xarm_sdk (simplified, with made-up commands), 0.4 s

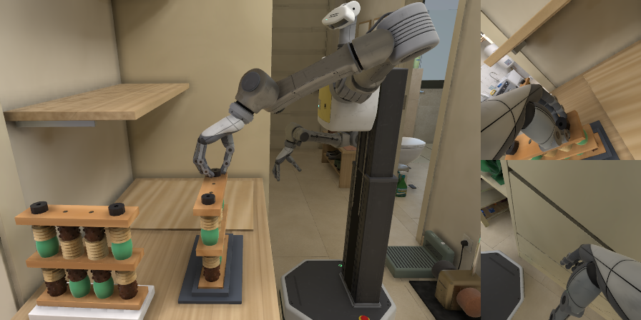R 222 -246 792, -38 0 -93, 93 2 -38, 104, tips 9 -10 133, 25 112 135, 7 113 135, -11 113 131. L 524 573 1116, -1 1 -100, -98 -19 1, 20, tips 16 -34 134, 25 -69 135, 6 -72 135, -11 -66 132. Base. Camera 446 1361 1400, 2 -95 -31, -100 -2 -1
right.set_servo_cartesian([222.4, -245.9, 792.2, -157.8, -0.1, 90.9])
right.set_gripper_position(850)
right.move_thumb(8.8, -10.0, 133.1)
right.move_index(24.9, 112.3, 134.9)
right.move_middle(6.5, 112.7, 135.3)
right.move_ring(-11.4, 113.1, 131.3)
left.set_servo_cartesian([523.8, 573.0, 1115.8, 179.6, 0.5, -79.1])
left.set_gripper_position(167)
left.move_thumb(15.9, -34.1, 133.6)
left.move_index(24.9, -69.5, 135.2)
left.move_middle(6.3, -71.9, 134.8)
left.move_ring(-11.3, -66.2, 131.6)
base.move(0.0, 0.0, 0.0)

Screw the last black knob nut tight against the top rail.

right.set_servo_cartesian([222.6, -245.9, 792.2, -157.9, -0.1, 90.9])
right.move_index(24.9, 112.2, 134.9)
right.move_middle(6.5, 112.7, 135.4)
right.move_ring(-11.4, 113.0, 131.4)
left.set_servo_cartesian([524.4, 575.8, 1117.0, 179.6, 0.2, -114.6])
left.set_gripper_position(46)
left.move_thumb(16.9, -53.3, 127.6)
left.move_index(22.9, -57.5, 132.1)
left.move_middle(6.3, -63.8, 133.0)
left.move_ring(-11.4, -65.4, 131.7)
base.move(-0.1, 0.1, 0.0)
